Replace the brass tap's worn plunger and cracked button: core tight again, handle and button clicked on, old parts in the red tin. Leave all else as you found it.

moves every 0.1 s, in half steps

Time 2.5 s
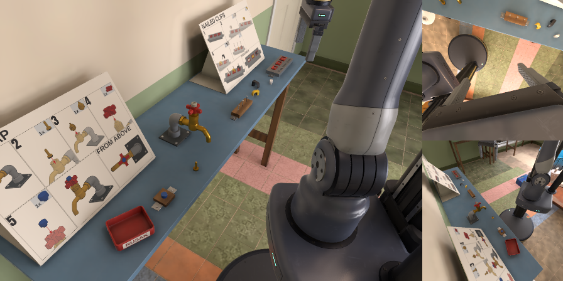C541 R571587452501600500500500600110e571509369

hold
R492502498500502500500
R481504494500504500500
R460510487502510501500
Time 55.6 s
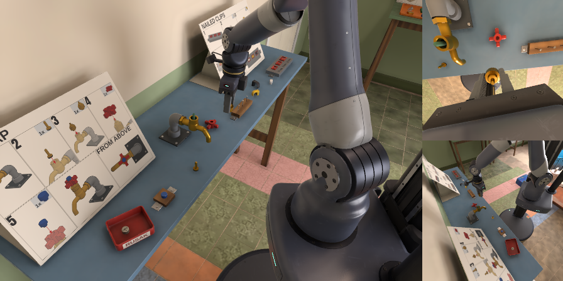C541 R522639449500600500535500594030e549522394

R508602502500534500500
R502602501500516500500
R500588500
R499568497
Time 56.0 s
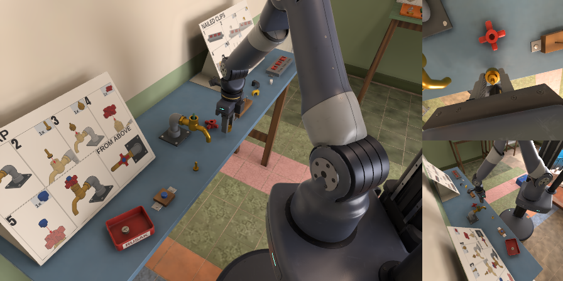C541 R523663450500600499550500587030e543532407

R501544498
R501524498
R501510498
hold
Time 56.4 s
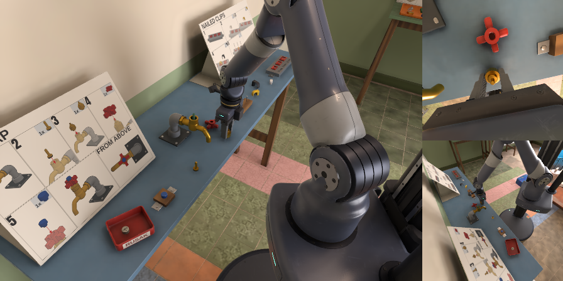C541 R523667450500600500550500587030e542536410

hold
R501504498500500500513
hold
hold
R500498500
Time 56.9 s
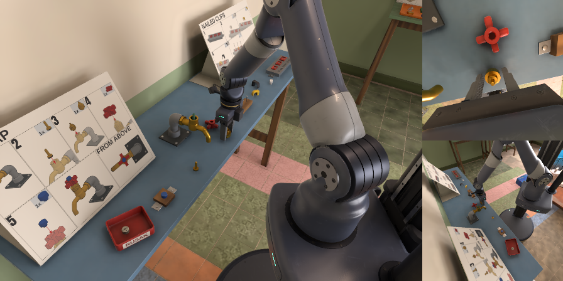C541 R523668450500600500550500587043e541536410

hold
hold
R500486500
R501472498
R501450498
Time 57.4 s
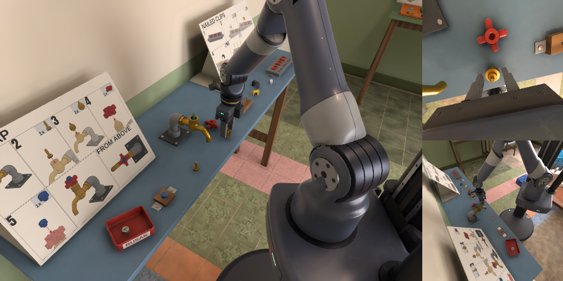C541 R523664450500600500550500587043e542534409

R501428498500500500481
R501410498
R499404496
R489408494
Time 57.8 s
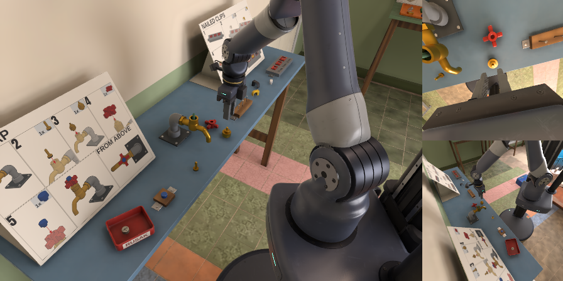C541 R523647450500600500550500587024e547525398

R474416490
R452438480
R433460472
R420480468
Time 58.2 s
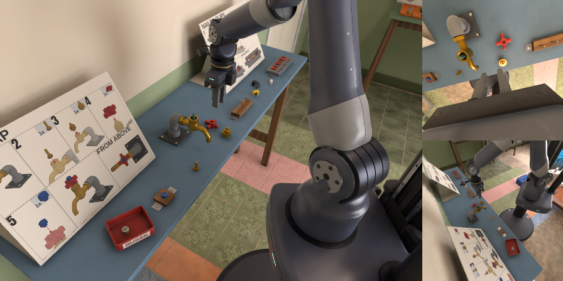C541 R513632446501600500550499587024e546520390

R414494466
R421504471
R438512476
R463526484
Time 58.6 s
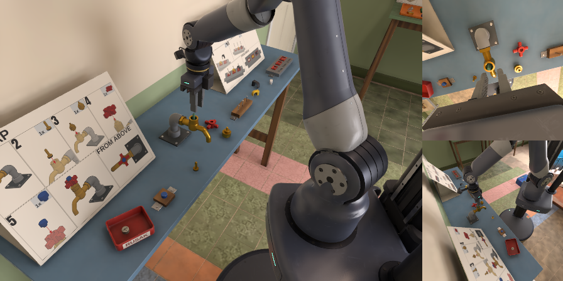C541 R495634440501600500550499587024e538522388

R483538493499500502500
R497538497
R500528500
R500514500
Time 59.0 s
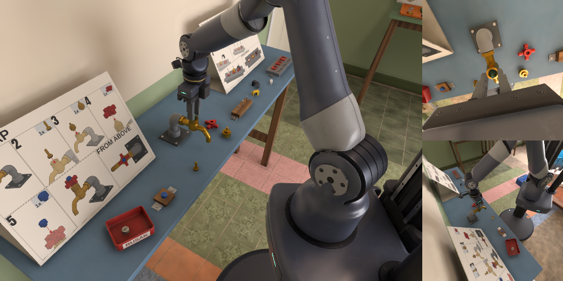C541 R494641439500600500550500587024e535525391

hold
hold
R503498499500500500476
hold
hold
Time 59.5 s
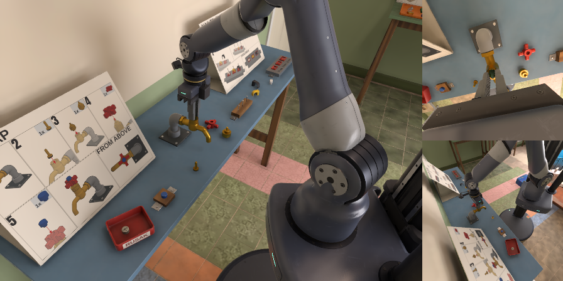C541 R494641439500600500550500587010e535525391

hold
hold
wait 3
R501486498
R501470498
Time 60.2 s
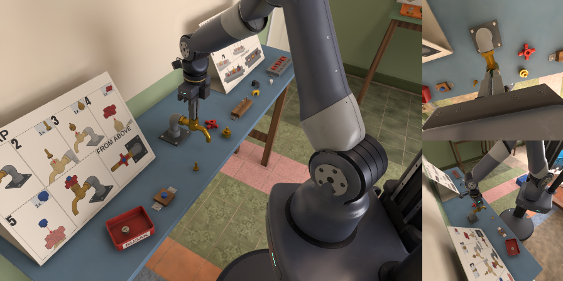C541 R494640439500600500550500587006e535525391

R498454493
R495450484
R484464457
R474486431
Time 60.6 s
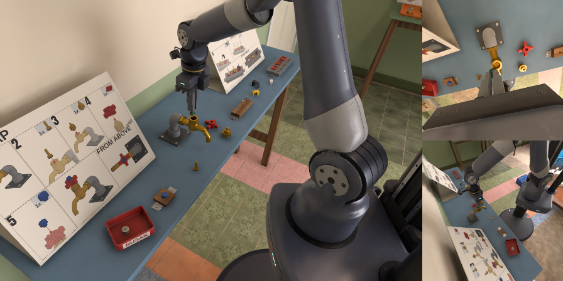C541 R493631436500600500550500587006e538521385

R467500412
R464504402
R461508397
R460512395
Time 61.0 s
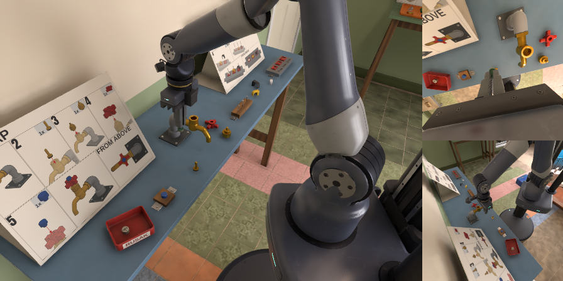C541 R484632414501600501550499587006e536518375

R461516397
R461518397
R461518397
R461516397
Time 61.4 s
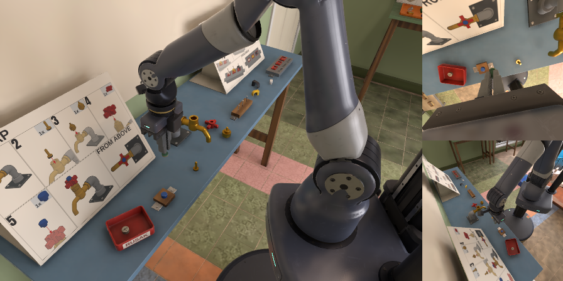C541 R475636391500600501550499587006e531518367

R461518397
R463518400
R462518402
R463522404
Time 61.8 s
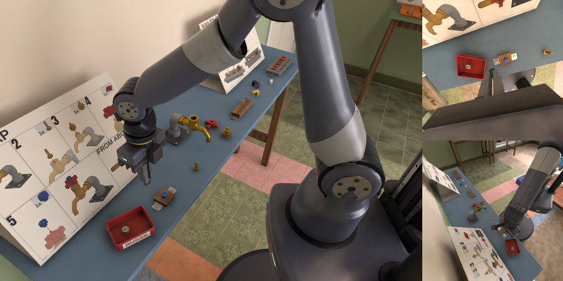C541 R467639372500600501550499587006e524520358

R471538421
R478554443
R488550471
R497536491
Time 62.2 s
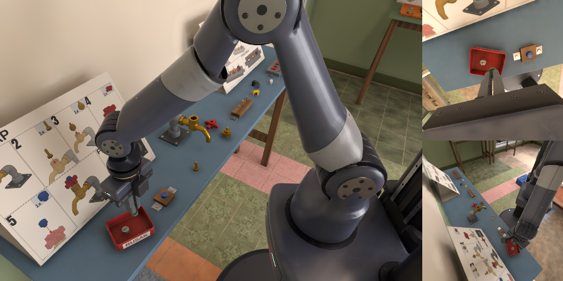C541 R461650356500600501550499587006e515526353

R500518500
R502504501
hold
hold
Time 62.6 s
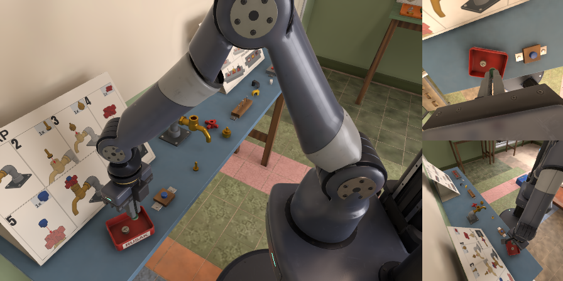C541 R461652356500600500550500587006e514527353

hold
hold
R501498503
R501498504
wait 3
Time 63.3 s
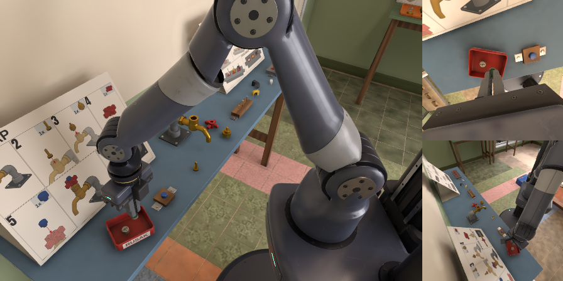C541 R461652356500600500550500587006e514527353

R502512501
R502528501
R500544500
R499550502
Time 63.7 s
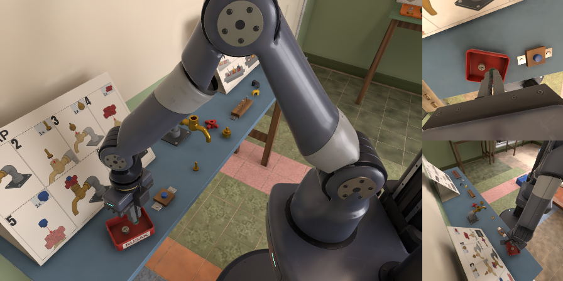C541 R461658356500600500550500587006e510530353

R499540502
R500524500
R502510501
R502502501
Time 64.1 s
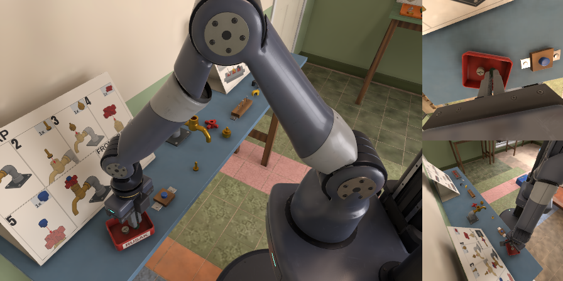C541 R461664356500600500550500587006e506534353

hold
hold
R502502501500500500510
R502502501500500500509
hold
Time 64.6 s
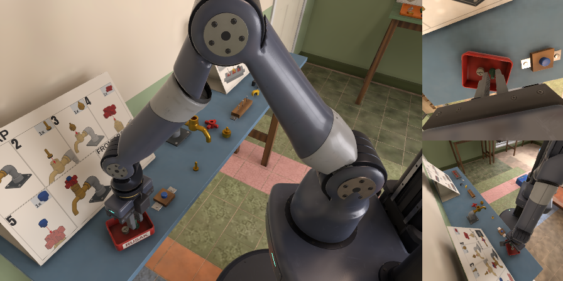C541 R461664356500600500550500587015e506534353

hold
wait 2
R502486501
R502470501
R504448501
